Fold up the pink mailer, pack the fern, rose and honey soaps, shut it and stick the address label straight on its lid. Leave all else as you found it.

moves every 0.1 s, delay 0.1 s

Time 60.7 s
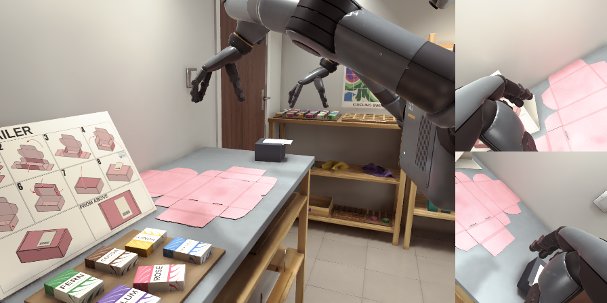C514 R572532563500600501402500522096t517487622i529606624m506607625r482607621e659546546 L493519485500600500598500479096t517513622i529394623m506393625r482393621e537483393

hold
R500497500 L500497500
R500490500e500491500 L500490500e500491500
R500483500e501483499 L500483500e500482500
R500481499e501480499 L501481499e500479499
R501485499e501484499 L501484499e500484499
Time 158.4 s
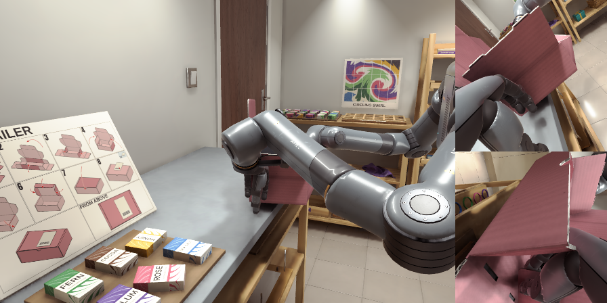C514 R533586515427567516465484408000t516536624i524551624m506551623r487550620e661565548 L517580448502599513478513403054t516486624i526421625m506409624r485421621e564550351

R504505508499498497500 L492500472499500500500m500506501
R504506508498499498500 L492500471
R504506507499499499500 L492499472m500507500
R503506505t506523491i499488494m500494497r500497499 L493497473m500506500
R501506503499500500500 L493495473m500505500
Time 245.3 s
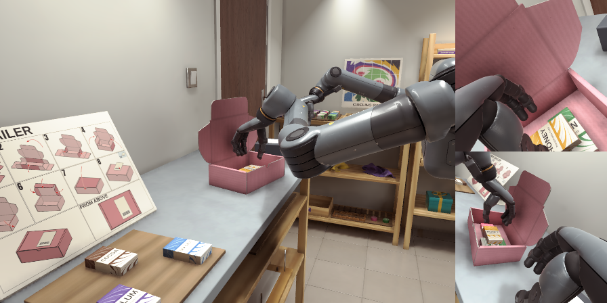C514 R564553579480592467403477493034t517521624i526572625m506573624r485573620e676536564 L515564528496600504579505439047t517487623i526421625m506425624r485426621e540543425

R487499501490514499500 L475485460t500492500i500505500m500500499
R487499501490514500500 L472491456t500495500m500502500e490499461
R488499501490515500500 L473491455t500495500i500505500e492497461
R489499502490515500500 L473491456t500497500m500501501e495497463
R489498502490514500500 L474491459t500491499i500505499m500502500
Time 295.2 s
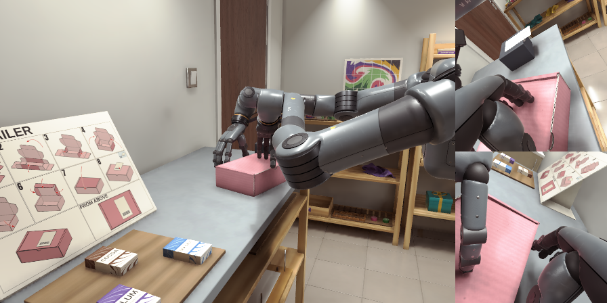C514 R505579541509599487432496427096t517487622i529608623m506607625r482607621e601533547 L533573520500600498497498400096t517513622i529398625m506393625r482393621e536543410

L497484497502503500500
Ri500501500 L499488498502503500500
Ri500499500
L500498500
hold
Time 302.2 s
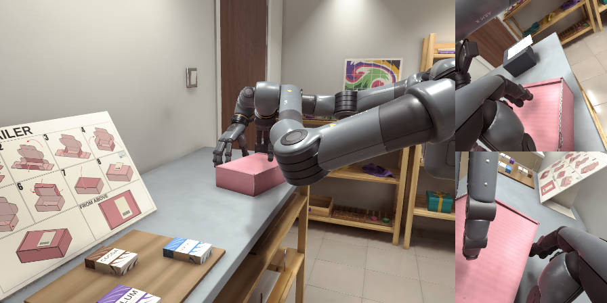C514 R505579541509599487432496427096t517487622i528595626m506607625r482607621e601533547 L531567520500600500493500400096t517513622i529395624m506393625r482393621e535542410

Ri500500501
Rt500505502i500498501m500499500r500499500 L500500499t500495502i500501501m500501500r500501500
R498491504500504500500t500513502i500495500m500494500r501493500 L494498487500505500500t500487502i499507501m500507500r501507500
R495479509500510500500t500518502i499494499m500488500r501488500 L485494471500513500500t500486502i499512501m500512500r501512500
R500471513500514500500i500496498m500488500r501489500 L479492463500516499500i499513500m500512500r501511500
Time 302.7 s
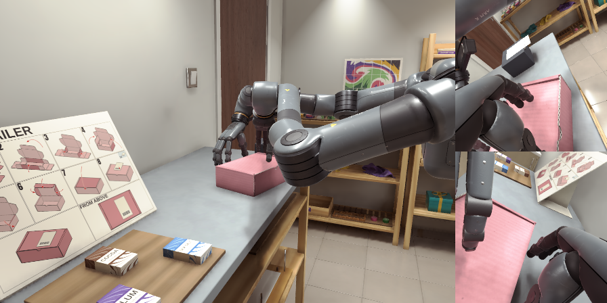C514 R504573544508599486425496434075t517502624i527590626m506598625r483598621e602532549 L527566512500600500480500402081t517501624i528405625m506402625r483403621e534541405

R510471515500516500500t500510500i500496499m500488500r501489500 L475491462499516499500t500494500i499511500m500512500r501511500
R516472516500518500500t500510499i499492499m500488500r501488500 L471490464499515498500i499511500m500512500r501511500
R519472517500517500500t500512500i499490500m500488500r501489500 L466490466498513497500i499511500m500512500r501511500
R525473518499515500500i499490500m500488500r501488500e536494523 L463491467498512496500t500498498i499511500m500512500r501511500
R533474520499513500500t500503500i500495500m500494500r501490500 L462490467498512496500t500492499i499511500m500512500r501512500
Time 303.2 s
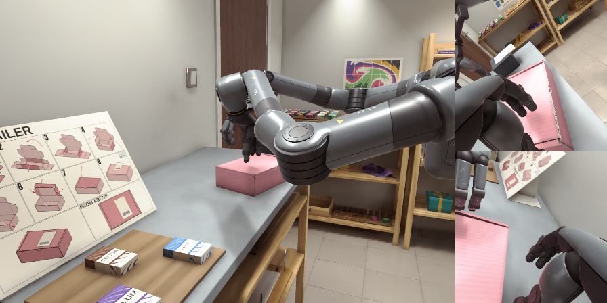C514 R513559552503599484409497459047t517516624i526579625m506581625r484582621e619531561 L511561494504600498458500409059t517496624i526421625m506419625r484418621e532535397

R538475521500511500500t500502500i500496500m500495500r500495500 L474493477499508497500t500490500i499505500m500511500r501512500
R539476521500510500500t500499500m500499500r500497500 Lt500488500i500505500m500505500r500505500
R528483515499507500500t500506499i500495499m500497499 L499499499t500488500m500503500r500504500
R512493506t500501500i500499500m500498500 Lt500494500i500502500
R501500501500500499500i500501500 L499500500t500497499i500504499m500503499
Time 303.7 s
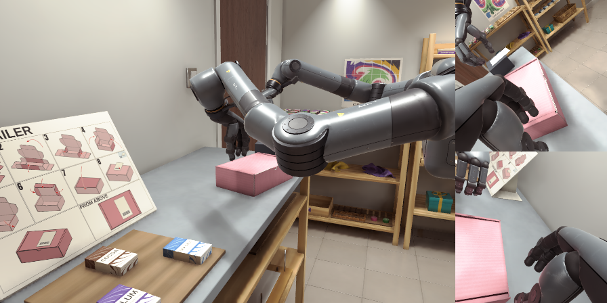C514 R529549560500599484404496473038t517520623i526573625m506576624r485576621e637528568 L505559489506600497451500413034t517480624i526429625m506429625r485429621e532533397

Rt500499500i500501500 Lt500498500i500501500m500501500
Lt500497500i500502500m500501500
Lt500491499i500504499m500502500
Lt500498500i500499500m500499500
L501500500m500499500
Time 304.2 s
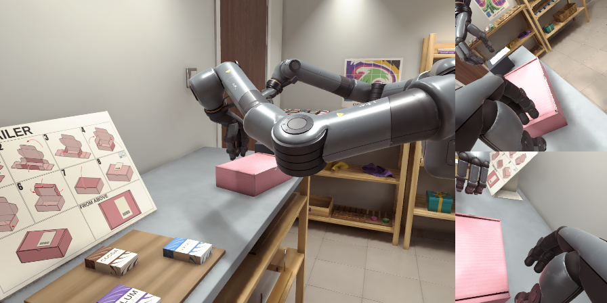C514 R529549560501599484404497473039t517519623i526574625m506575625r485576621e636528568 L505559489506600497451500413025t517474623i525433624m506431624r485430621e532533397

R500500501
hold
hold
hold
B501500504
B502500515
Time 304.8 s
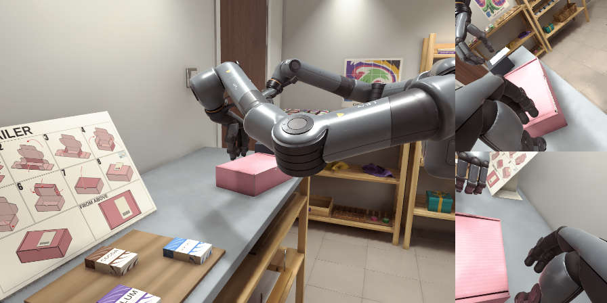C514 R529549561501599484404497473039t517519623i526574625m506575625r485576621e636528568 L505559489506600497452500413030t517476623i526430625m506430625r485430621e532533397

B503500530
R498500497 B504500544
L498500497500500500500 B506500554
R498499497 L499500497 B507500562
B507501568
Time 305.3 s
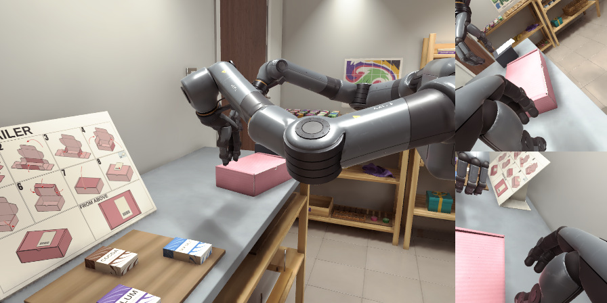C514 R510549543503599484409496459039t517519623i526574625m506575625r485576621e611528566 L497559468506600497465500406030t517476623i526430625m506430625r485430621e538533380

B507501573
B508501575
B508501574
L500500499 B508501570
B507501564
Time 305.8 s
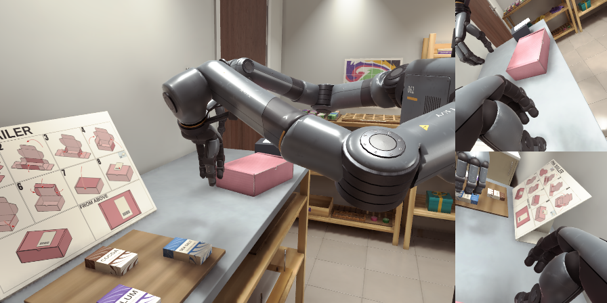C514 R482549502508599486424497436039t517519623i526574625m506575625r485576621e574528552 L491559427507600500492500400030t517476623i526430625m506430625r485430621e555533353

B506500555
L501499501 B505500544
R501499502 L501499502 B504500532
B502500520
R501500502 L500500502 B499500507
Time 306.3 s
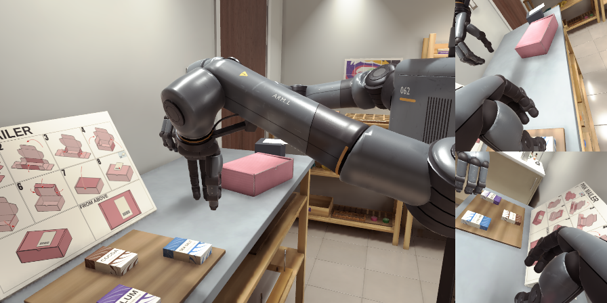C514 R471549474510599488436497423039t517519623i526574625m506575625r485576621e555528541 L493559401507600501510500400030t517476623i526430625m506430625r485430621e567533341

R501500503 L500499503 B492500498
B479500492
L503498501 B466501489
B455501487
B446501486
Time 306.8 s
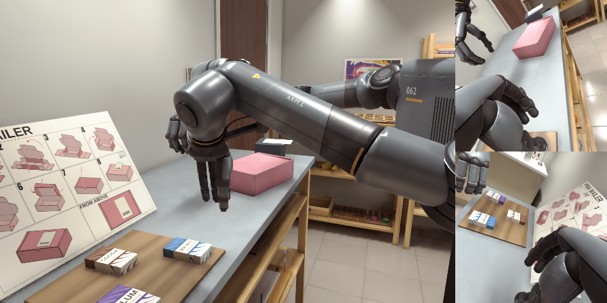C514 R482550479510599487434497424039t517519623i526574625m506575625r485576621e572528545 L501560406508600501507500400030t517476623i526430625m506430625r485430621e577533345

B441501486
B440501484
B442501484
B447501485
B455501488
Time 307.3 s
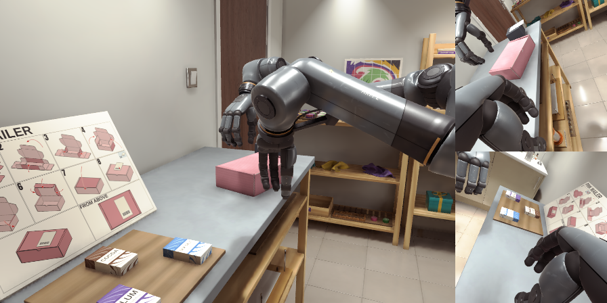C514 R518549492509599487430497429039t517519623i526574625m506575625r485576621e610528553 L533559418507600500501500400030t517476623i526430625m506430625r485430621e604533353

B466500492
B479500496
B493500497
B503500490
B509500477
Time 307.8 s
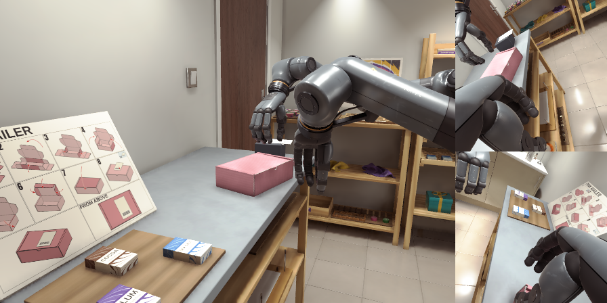C514 R532549496508599487428496430039t517519623i526574625m506575625r485576621e622528555 L545559421506600500499500400030t517476623i526430625m506430625r485430621e611533355

R499501502 B514500461
L501499503 B518499448
R501500503 L500499504 B522499438
R500501502 B524498432
L499501501 B526498428
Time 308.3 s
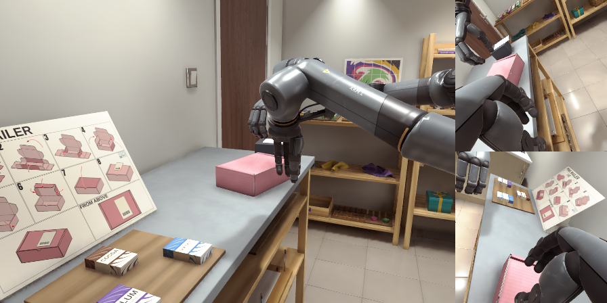C514 R533549524506599485418497444039t517519623i526574625m506575625r485576621e634528567 L534559448507600499482500402030t517476623i526430625m506430625r485430621e585533373

R500500501 B527498426
B526498429
B524498434
B521498442
B517499453
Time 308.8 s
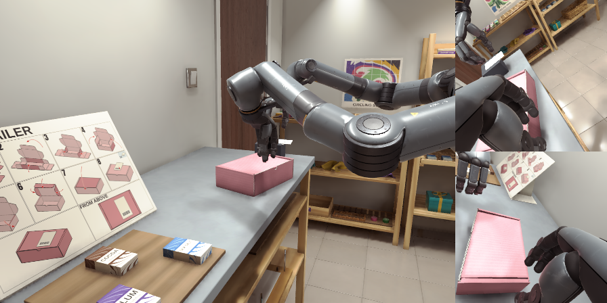C514 R546549565502599484405497468039t517519623i526574625m506575625r485576621e655528579 L526559492506600497456500410030t517476623i526430625m506430625r485430621e556533405

R500499497 B513499466
L500499497 B509499480
B503499493
R499499498 L500499497
L501499497
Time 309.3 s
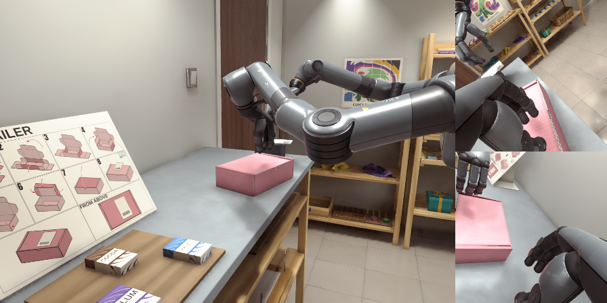C514 R552549578500599484403497477039t517519623i526574625m506575625r485576621e660528581 L525559507506600496448500415030t517476623i526430625m506430625r485430621e549533415

hold
hold
B500500500
hold
R501501498499499502500
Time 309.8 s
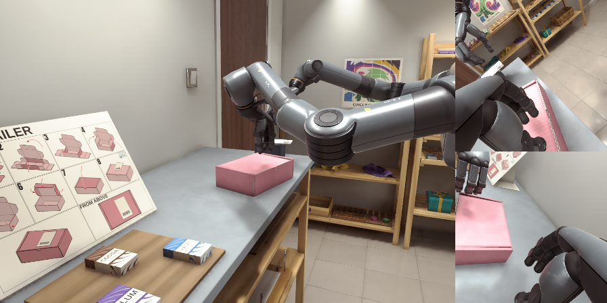C514 R552549578500599484403497476039t517519623i526574625m506575625r485576621e659528581 L526559506506600496448500414030t517476623i526430625m506430625r485430621e549533414

R501504496497498505500
R501507495496497509500e513507501
R502509494494496512500e519508501
R504509494493496515500e524510500
R506509494493497518500e528512499
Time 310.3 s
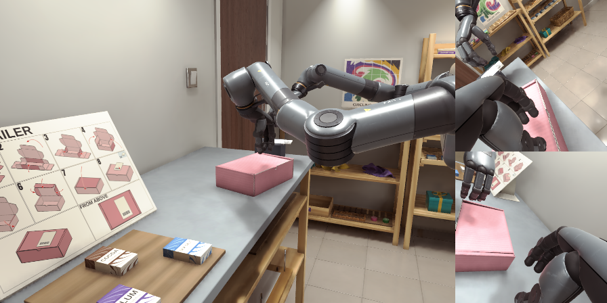C514 R552552575486596477406480472039t517519623i526574625m506575625r485576621e668532581 L526559506506600496448500414030t517476623i526430625m506430625r485430621e549533414

R507507495493500521500e532511498
R509505498494503522500e536511496
R511503502495506522500e537508495
R514502507496509522500e538504494
R516502511498513520500e538501492
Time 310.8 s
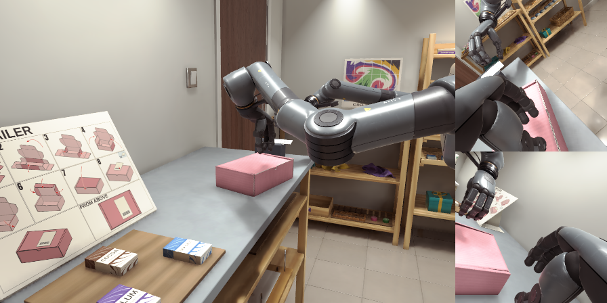C514 R555555573448580469422441480039t517519623i526574625m506575625r485576621e688536579 L526559506506600496448500414030t517476623i526430625m506430625r485430621e549533414

R518503514499516517500e536499491
R521505517500518514500e534495491
R522507519502520510500e531493491
R523509519503520507500e528491491
R524511517503519504500e524490492
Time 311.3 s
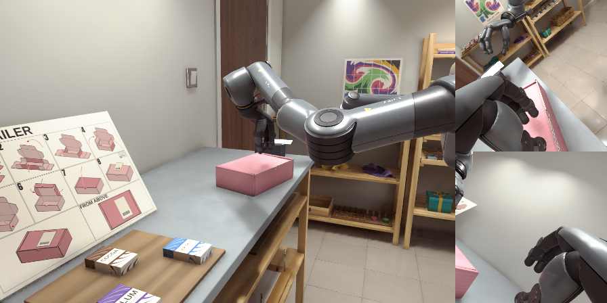C514 R565557583422562492438422502039t517519623i526574625m506575625r485576621e706533574 L526559506506600496448500414030t517476623i526430625m506430625r485430621e549533414

R524513515503518501500e520489493
R522513513503516498500e515488495
R519511510503513497500e511489496
R514509507502509498500
R510506505501506498500
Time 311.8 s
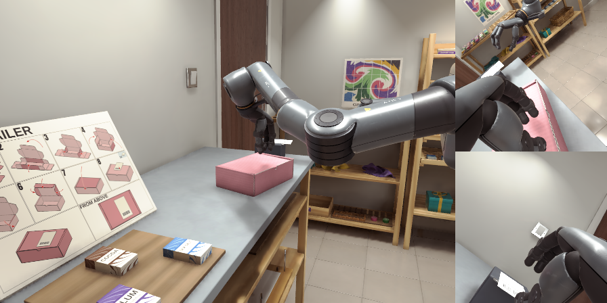C514 R578563591424562520441421517039t517519623i526574625m506575625r485576621e714528570 L526559506506600496448500414030t517476623i526430625m506430625r485430621e549533414

R505503502
hold
hold
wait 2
R499500499
hold
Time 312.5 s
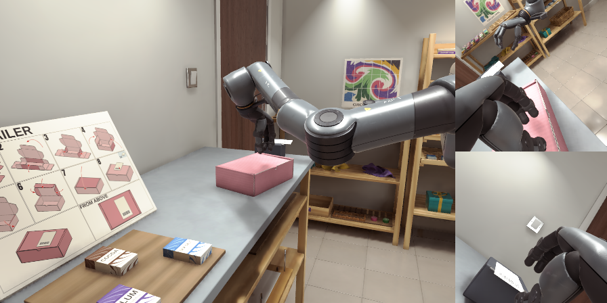C514 R579564592425563522440422518039t517519623i526574625m506575625r485576621e714527570 L526559506506600496448500414030t517476623i526430625m506430625r485430621e549533414

hold
hold
R490514503
R479526506501501500500t500502500i500498500m500497500r500497500
R475522507t500504500m500498500
R477513506t500502500m500498500
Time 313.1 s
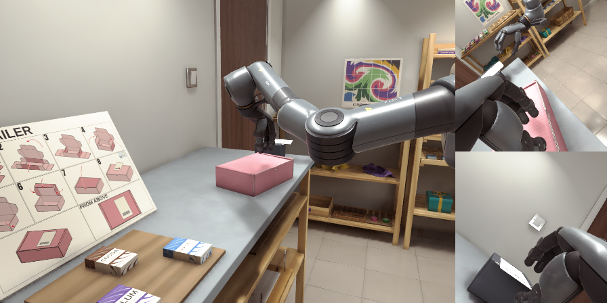C514 R573571594425562523440422519037t517520623i526573625m506574625r485574621e707535572 L526559506506600496448500414030t517476623i526430625m506430625r485430621e549533414

R480504504r500496500
R482500504t500504500i500497500m500498500r501494500
R483499505t500501500i500498500m500498500r500498500
R485500505t500504500i500496500m500495500r500497500
R492500503t500504500i500496500m500495500
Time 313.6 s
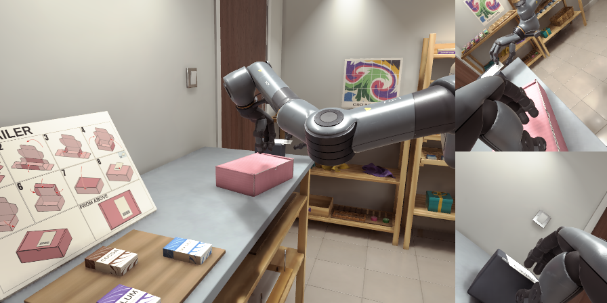C514 R562573597425562523441422518031t517523624i526571625m506571625r485569621e698538575 L526559506506600496448500414030t517476623i526430625m506430625r485430621e549533414

R498500500t500503500i500499500m500499500
Rt500508498i500496499m500498499
Rt500503500i500496500m500496500r500497500
Rt500503500m500495500r500494500
Rt500501501i500497500m500496500
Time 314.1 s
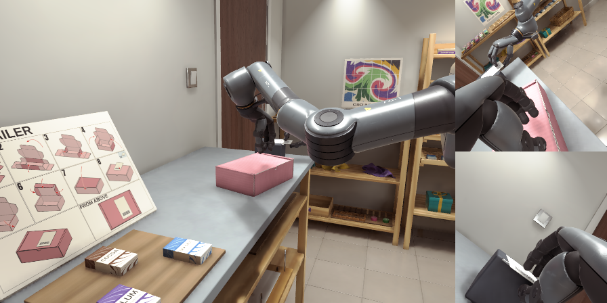C514 R561573597425562523441422518019t517530623i525565624m506565624r486565621e697538576 L526559506506600496448500414030t517476623i526430625m506430625r485430621e549533414

Rt500503500i500496500m500495500r501494500
Rt500503500i500496500m500495500r501494500
Rt500504500i500496500m500495500r501494500
Rt500504500i500496500m500495500r501494500
R500500500t500504500i500496500m500500499r500495500
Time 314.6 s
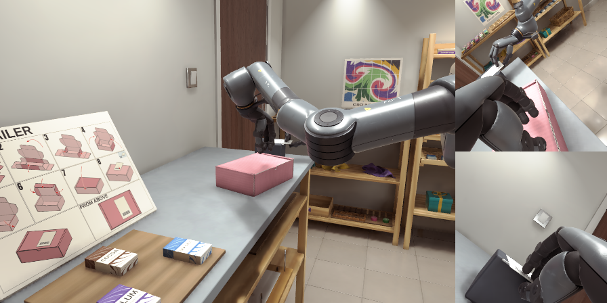C514 R561573597425562523441422518008t517534623i525559624m506559625r487555621e697538576 L526559506506600496448500414030t517476623i526430625m506430625r485430621e549533414

Rt500504500i500496500m500501499
Rt500499500i500495500r500499499
Rt500503499i500498499m500498500r500498499
Rt501509497i500496498m500496499r500497498
Rt501507498i500498499r500498499
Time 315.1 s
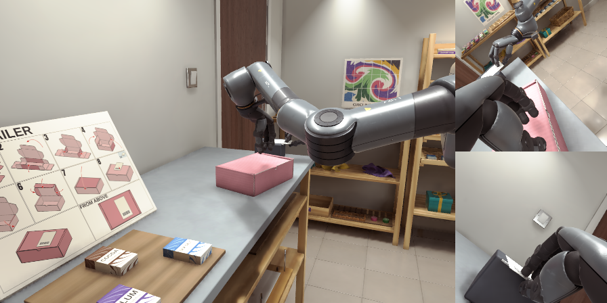C514 R561573597425562523441422518006t517535623i524557625m506559624r487554622e697538576 L526559506506600496448500414030t517476623i526430625m506430625r485430621e549533414

Rt501507498i500497499
Rt501507498i500496498m500497499
Rt501508498i500495498
Rm500496499r500497499
Rt501509497i500495498
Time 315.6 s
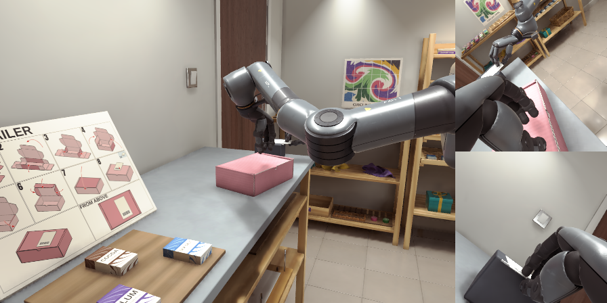C514 R561573597425562523441421518003t517538623i524556624m506558624r487554621e697538576 L526559506506600496448500414030t517476623i526430625m506430625r485430621e549533414

Rt501510497i500494498m500495498
R501501500 L497500498
R505497499r500496498 L486500489
R511492497i499493498m500495498 L474501479500499500500
R516485495500500501500i499492497m500495498 L470501473500498500500
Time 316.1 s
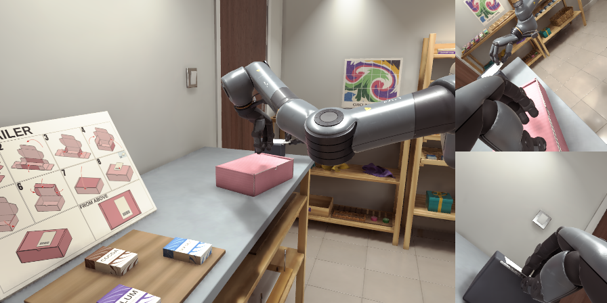C514 R561572597425562523441422518000t517541622i524556624m506557624r487554621e699536576 L521559503506600496449500414030t517476623i526430625m506430625r485430621e549532412

R519477494501500504500r500497499 L471499472
R522473495501500506500t501507497r500499500 L471498474500499500500
R523472493502500507500m500497499 L471500476500498500500
R518473486502502507500i500495498 L481501485
R511475478502505506500 L494500495
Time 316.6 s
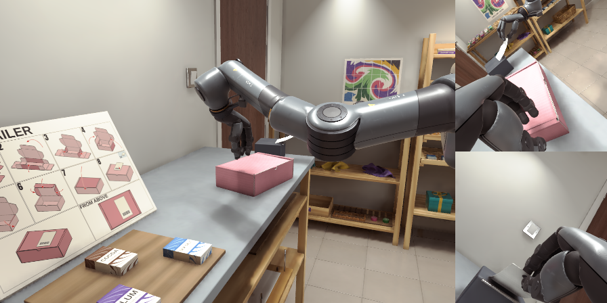C514 R573559593420555525448416516000t517541622i524554623m506555623r487551620e712531571 L505559489507600497451501413030t517476623i526430625m506430625r485430621e549529411

R493482468502509504500
R476492460501512502500
R467497456500513501500e457541507 L498501500
R466499455500513500500e450557497 L498502500
R467497453501513499500e443559488 L500500500
